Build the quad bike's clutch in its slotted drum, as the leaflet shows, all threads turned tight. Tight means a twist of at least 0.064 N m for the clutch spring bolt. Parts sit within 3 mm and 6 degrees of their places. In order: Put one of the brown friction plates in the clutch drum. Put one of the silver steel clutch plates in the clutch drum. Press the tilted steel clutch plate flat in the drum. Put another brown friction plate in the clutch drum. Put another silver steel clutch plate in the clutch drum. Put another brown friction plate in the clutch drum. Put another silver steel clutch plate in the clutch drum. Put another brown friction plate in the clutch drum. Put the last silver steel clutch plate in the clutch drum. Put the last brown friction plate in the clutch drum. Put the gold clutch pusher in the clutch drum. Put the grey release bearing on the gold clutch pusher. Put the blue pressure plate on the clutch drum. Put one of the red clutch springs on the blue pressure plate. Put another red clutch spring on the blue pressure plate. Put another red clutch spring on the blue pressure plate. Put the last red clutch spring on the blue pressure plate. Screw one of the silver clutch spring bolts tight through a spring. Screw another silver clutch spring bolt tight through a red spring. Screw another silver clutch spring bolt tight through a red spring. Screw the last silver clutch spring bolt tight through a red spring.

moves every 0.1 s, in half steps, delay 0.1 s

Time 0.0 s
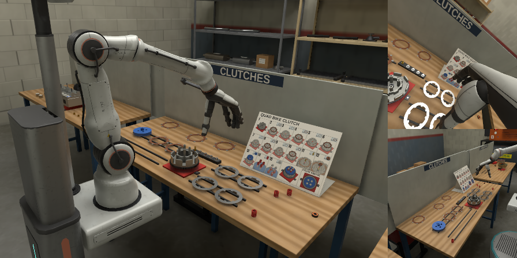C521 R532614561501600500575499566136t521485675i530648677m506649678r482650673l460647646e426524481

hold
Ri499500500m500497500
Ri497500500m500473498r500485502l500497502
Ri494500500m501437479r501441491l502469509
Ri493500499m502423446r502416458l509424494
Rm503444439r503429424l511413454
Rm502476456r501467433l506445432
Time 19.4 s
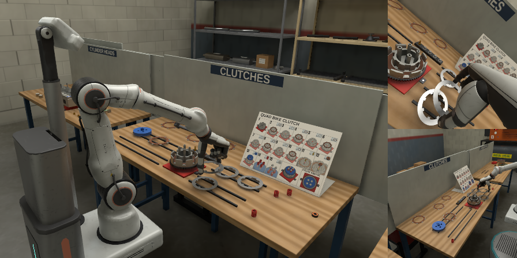C521 R523657562502600500566499575078t521500677i521633678m509564591r486560582l469559574e424559479

R440460584501512501500
R434472587501512501500
R431482593501512501500
R431496596501512501500
R436506589501512501500
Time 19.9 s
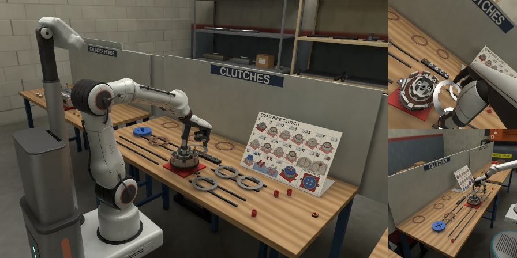C521 R506648586502600500574499567078t521500677i521633678m509564591r486560582l469559574e429559476

R450512569503510500500
R467510544503506500500
R486504517
R499500501
hold
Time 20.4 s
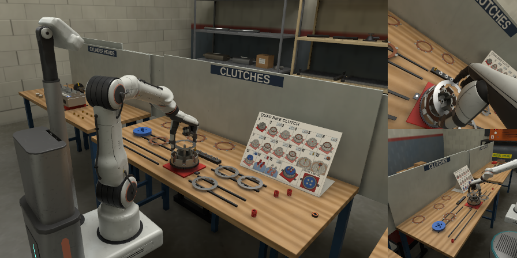C521 R493650603502600500579498561078t521500677i521633678m509564591r486560582l469559574e435558485

hold
R500498497501500501500
R500500497
R501516499
R501536499500502500500
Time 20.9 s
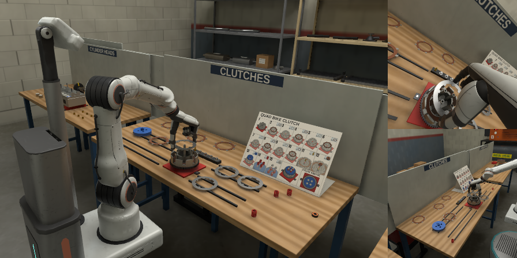C521 R494650603501600501579499561078t521500677i521633678m509564591r486560582l469559574e435558484

R501542496
R500536497500502500500
R500526497
R500520497
R500510497
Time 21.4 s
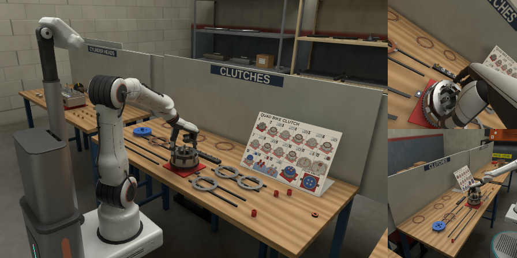C521 R494659603501600500580499560078t521500677i521633678m509564591r486560582l469559574e436558488

Rt501506501
Rt500503500i500498500
Rt500499500i500501500
Ri500501500
Rt500498500i500502500
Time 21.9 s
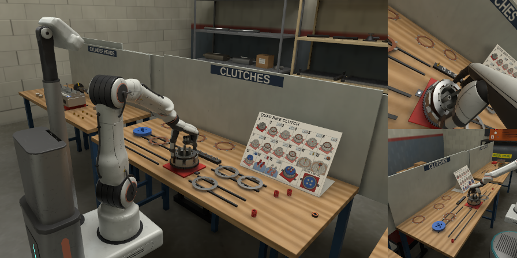C521 R494661603501600501580499560079t521499676i521634678m509564591r486560582l469559574e436558488

Rt500497500i500502500
Rt500494500i500505500m500500501r500500501l500500501
Rt500491500i500506500m500499507r500500504l501497504
Rt501492500m500498510r500499505l501497505
Rt501498500m500499510r500499506l500499504
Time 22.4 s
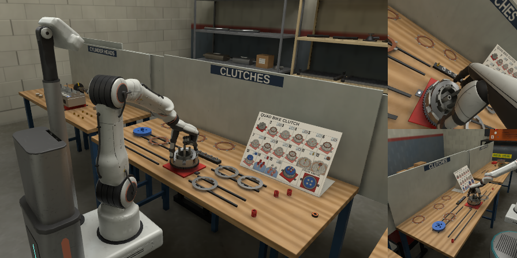C521 R494661603501600501580499560088t521492677i521641678m509563593r486560583l469558575e436558488

Rm500500507r499500505l500500502
Rt500503500r499501504l500500502
Rr500500503l501500502
Rm500500501l501500502
Rr500499502l501500502
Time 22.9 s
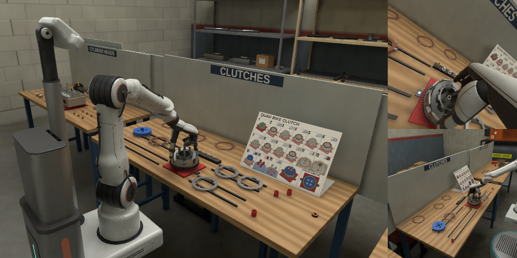C521 R494661603501600501580499560090t521491677i521642678m509562604r486559591l469556580e436558488

Rl500500503
Rr500499502
R501500499l500500502
R503500497r500499501l501499501
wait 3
R499476499
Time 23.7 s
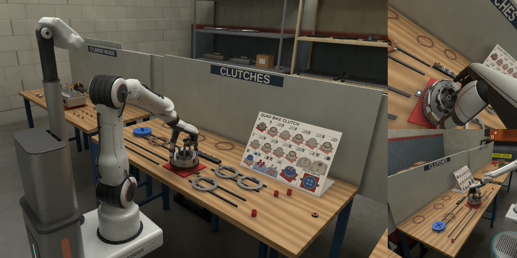C521 R494662602501600501580499560090t521491676i521642678m509562605r486557594l470555584e436558488

R499456499500498500500t500504500i500497500
R500456500500488500500t500510500i500492500
R501472499499476501500t500513500i500489500
R500488497500468503500t500513500i500490500
R499498499500462503500t500513500i500490500
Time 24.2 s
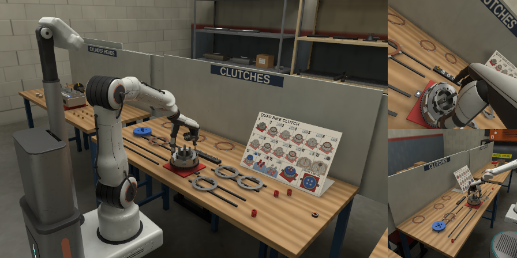C521 R494654602501600500576499565080t522498677i521636678m509562605r486557594l470555584e435558485

R499502499501460501500t500506500i500489500
R499502499501462501500t500505500
R500502497500466503500t500503500i500497500
R501500499501478501500t500502500
R501500499501492501500t499500500
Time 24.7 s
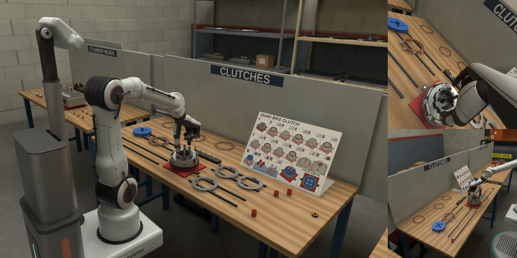C521 R493654602500600499546500589057t522512676i521620678m509562605r486557594l470555584e435558485

R500498497501498501500t500502500i500499500
Rt500506500i500494500m500500497r500500497l500501498
Rt500501500i500501500m500500499r500500499l500500499
R499500499i500500499m500500501r500500501l500500501
Ri500502500r500500502
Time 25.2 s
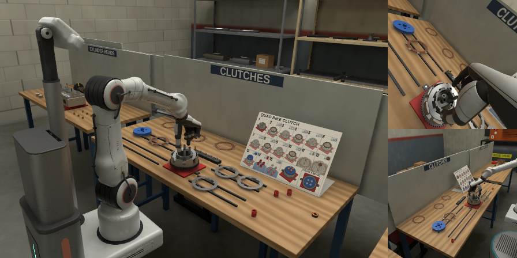C521 R494654602500600500542500591052t521517677i521617678m509562603r486557592l470556583e434558485

R499508499501500499500r500500501
R501520499506500497500
R501522499
R501514499501502499500
R501508499
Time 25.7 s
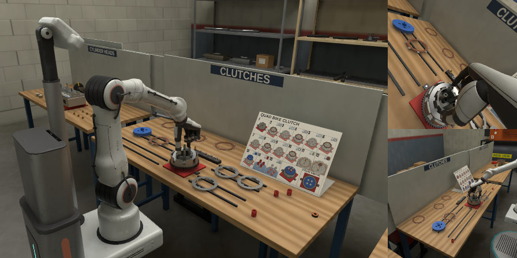C521 R494658603501600503542497591055t521514677i521619678m509562605r486557594l470555585e435558485

R500506500
R501506501500502500500
R503504500
R500506497
R499508496
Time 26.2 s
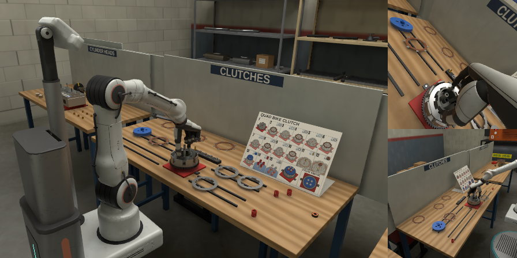C521 R494659603501600502543497590055t521514677i521619678m509562605r486557594l470555585e435558486

Ri500500499
hold
R501504496
hold
hold
R500490497i499499501
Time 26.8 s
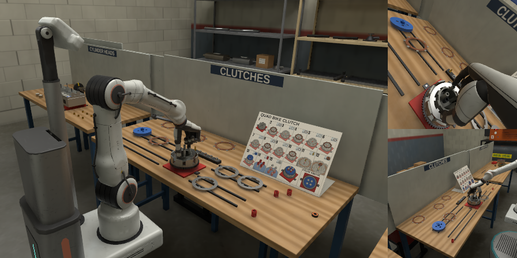C521 R494660603502600503543496590055t521514677i522620677m509562605r486557594l470555585e435558486

R500478497
R500480497
hold
hold
hold
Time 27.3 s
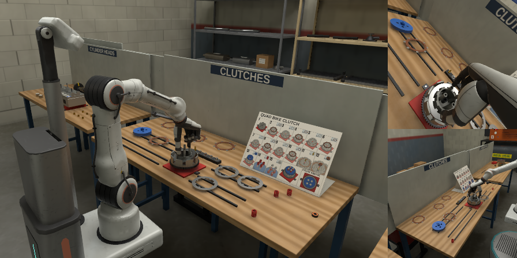C521 R494657602502600502543497590055t521514677i521619678m509562605r486557594l470555585e434558485

R501484499500506500500
R501472499500514500500
R499478499499524501500
R500494497499534501500i501500500
R501500499497538500500
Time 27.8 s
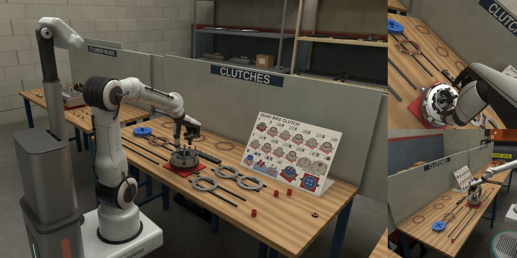C521 R494653602501600502552498585055t521514677i521619678m509562605r486557594l470555585e434558483

R501502499497542500500
R501502499497548500500
R501502499499548499500
R501500499499542499500
R501500499499530499500
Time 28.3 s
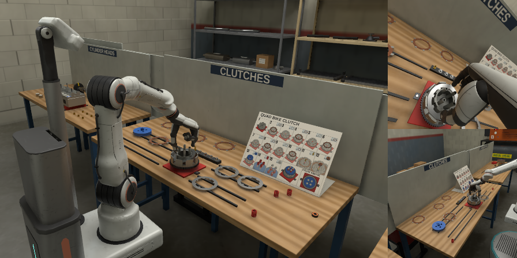C521 R494654602500600501582500557055t521514677i522619678m509562605r486557594l470555585e435558486

hold
R500502500
R500500500499500501500
hold
R500498497
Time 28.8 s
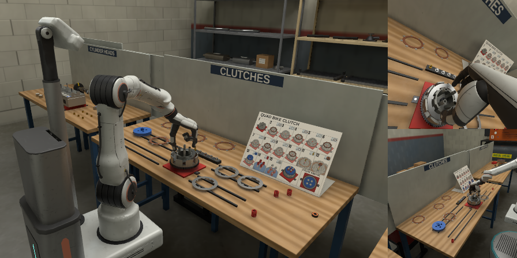C521 R494654602500600500589500545055t521514677i522619678m509562605r486557594l470555585e437558489

hold
hold
R500512497501500499500
R499524499501500496500
R499522499501498496500
R501510499
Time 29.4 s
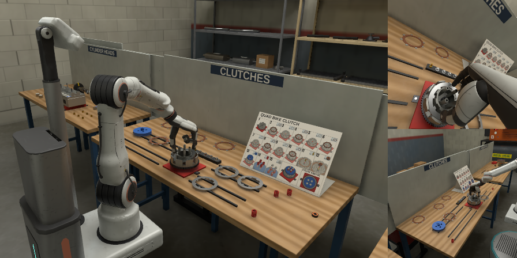C521 R494658602502600501589498545055t521514677i522619678m509562605r486557594l470555585e437558489

R503504497
R503506497500498500500
R501506499
R501506499
R500506497i499501500
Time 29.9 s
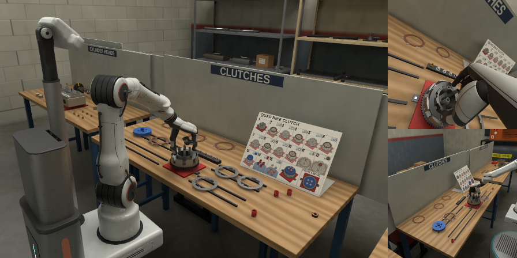C521 R494659602502600501589497546055t521514677i522619678m509562605r486557594l470555585e437558490

R497508497
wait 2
Ri501499500
R500504497
hold
Ri501499500
R500502497i501498500
R500490497i502498500
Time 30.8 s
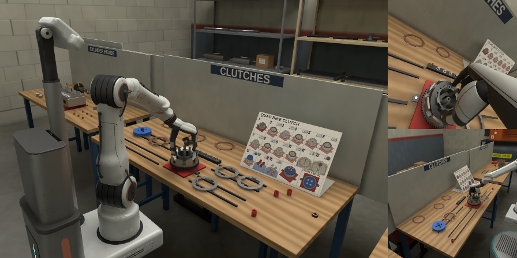C521 R494660602503600501589497546055t521514677i521620678m509562605r486557594l470555585e437558490

R500480497
R500482497
R500490500i499500500
Ri499501500
hold
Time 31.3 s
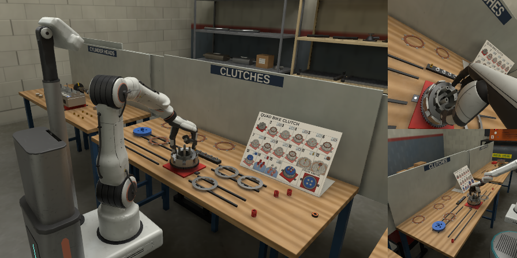C521 R494657602502600501589498546055t521514677i522618678m509562605r486557594l470555585e436558489

R500498497
R500484497501496501500
R500474497501488501500
R500480500499468501500
R499496499497452503500
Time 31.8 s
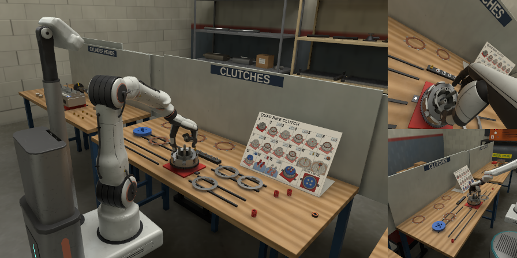C521 R494655602502600501587498548055t521514677i522619678m509562605r486557594l470555585e436558487

R499502499500450503500
R500502500501456501500
R500502500501460501500
R501502499500466503500
R500500497500472503500
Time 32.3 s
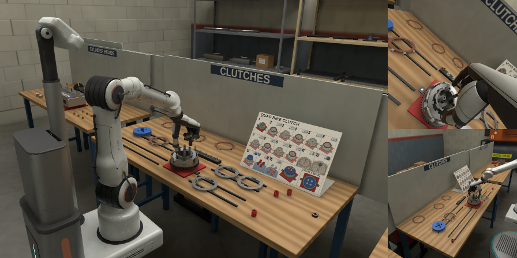C521 R493654602501600500561500579055t521514677i522619678m509562605r486557594l470555585e434558484

R499500499501484501500
hold
hold
R501500499
R500512497503500500500
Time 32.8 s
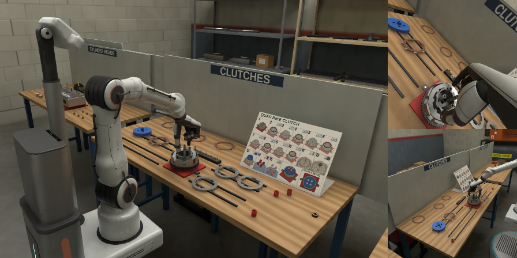C521 R493655603500600500547500588055t521514677i522619678m509562605r486557594l470555585e435558485

R500524497504500499500
R500520497
R501510499
R501506499500502500500
R501506499
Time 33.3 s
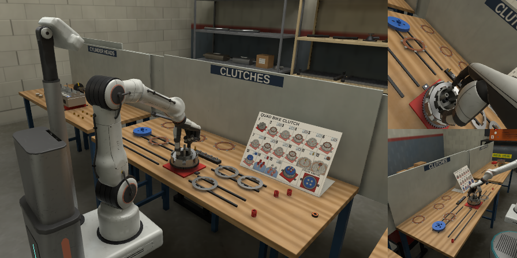C521 R493659603501600502547498588055t521514677i522619678m509562605r486557594l470555585e435558485

R501504499
R501506499500502500500
R500508497
R499508496
R500508494
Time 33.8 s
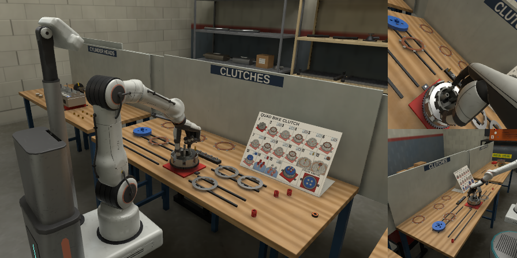C521 R494660603501600502548498588055t521514677i522619678m509562605r486557594l470555585e435558486

hold
hold
hold
R500498500
R500490500
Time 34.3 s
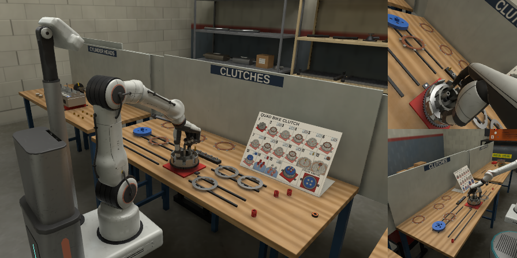C521 R494661602501600502549498587055t521514677i521620678m509562605r486557594l470555585e435558486

R500478500
R500476497
R500486497
hold
hold
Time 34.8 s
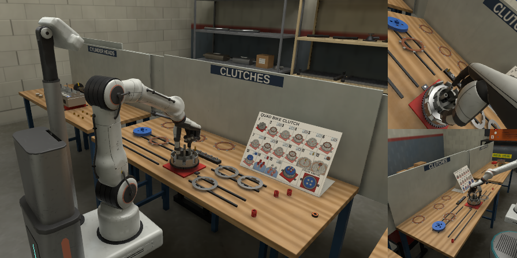C521 R494657602501600502549498587055t521514677i521620678m509562605r486557594l470555585e434558485

R500474500
R497448506t500497500i500502500
R483450534500504500500t500491500i500508500
R467474566500510500500t500486500i500513500
R455502589499514499500t500483500i500516500
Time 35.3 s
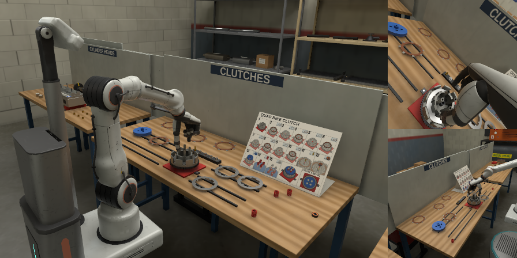C521 R493650604501600502549498587057t521513677i521620678m509562605r486557594l470555585e434558484

R451524599500514500500t500484500i500515500
R448534601500516500500i500510500
R448534599500516500500
R448532599503514500500
R451532599503514500500
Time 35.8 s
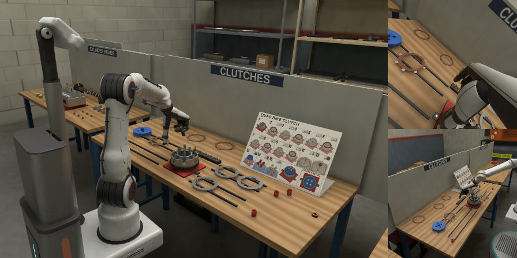C521 R480654629501600500561500579091t521490677i521643678m509562605r486557594l470555585e440560506

R448534601503516500500
R448534599503516500500
R448532599501514499500
R450532600501514499500
R451532596503514500500
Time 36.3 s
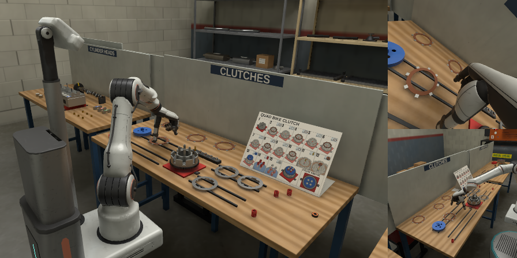C521 R466663657501600500572500570091t521490677i521643678m509562605r486557594l470555585e438571534

R455530586503512500500
R464522566503510500500
R477514545503508500500
R488504523
hold
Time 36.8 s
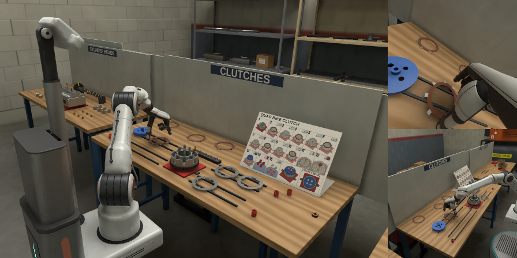C521 R453672681501600499580500560091t521490677i521643678m509562605r486557594l470555585e434589555

hold
hold
hold
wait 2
R500494497
hold
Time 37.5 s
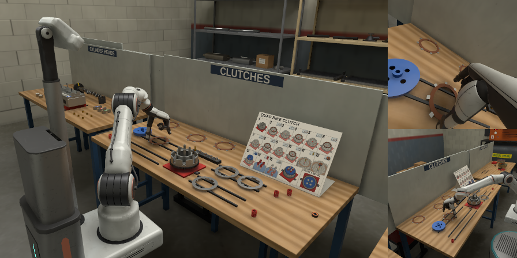C521 R453672682501600500580499560091t521490677i521643678m509562605r486557594l470555585e433590556

hold
hold
R500518497
R500538497
R500542497
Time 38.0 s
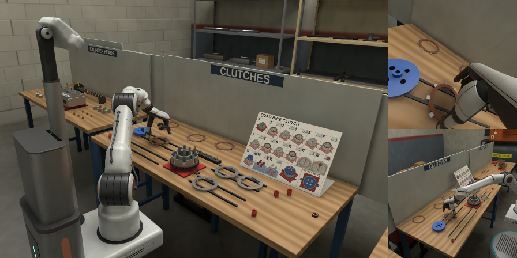C521 R453672682501600500580499560091t521490677i521643678m509562605r486557594l470555585e433590556

R500532497
R500516497
Rt500503500i500497500
Rt500505500i500495500
Rt500505500
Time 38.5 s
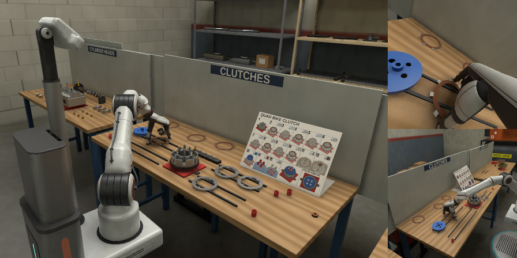C521 R453680682501600500580499560091t521490677i521643678m509562605r486557594l470555585e433591557

Rt500505500i500495500
Rt500505500i500495500
Rt500506500i500494500
Rt500506500i500495500
Rt500506500i500494500
Rt500504501i500496501m500500499r500500499l501500499
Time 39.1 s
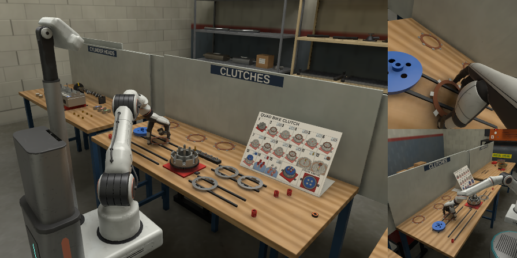C521 R453680682501600500580499560079t521498676i521634678m509562605r486557594l470555585e433591557

Rt500507501i500492501m500500496r500500496l501501497
Rt500509501i500491501m500499495l501501496
Rm500500495r500500496l501501496
Rt501510501i501491501m500500495r500500496l501501496
Rm500500496r500500496
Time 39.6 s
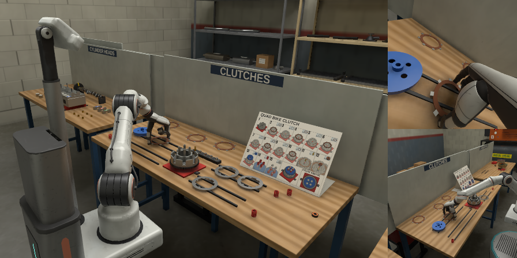C521 R453680682501600500580499560077t521499676i521633678m509562601r486557590l470556581e433591557

Rm500500496r500501496l500501497
R501498496t500509501m500500496r500501496l500501497
R506482486
R514462469500502500500m500500496r500501496l500501497
R530442439501506499500
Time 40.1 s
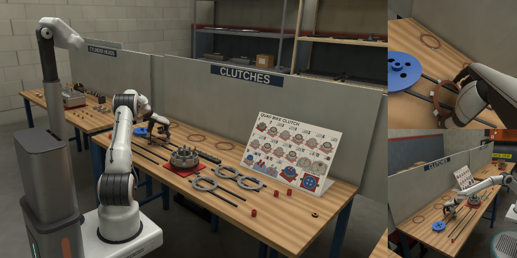C521 R454679681501600500580499560077t521499676i522633678m509562594r486558584l470558576e434590556

R543438413500508500500m500501497r499501497l500501497
R550436400500508500500
R552436396499510501500m500502498r499502498
R552434393497510500500
R555434393497510500500
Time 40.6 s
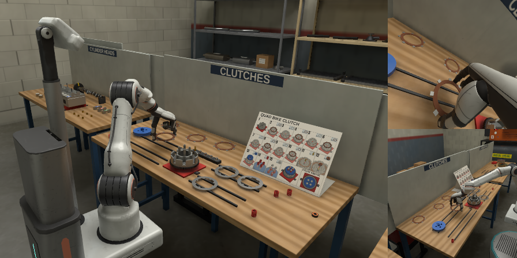C521 R465663659501600502584498554077t521499676i522633678m509563590r486559580l469559573e437572535

R555440393497510500500
R556448389496510499500
R558460385496510499500
R559474383497510500500
R559490383497510500500
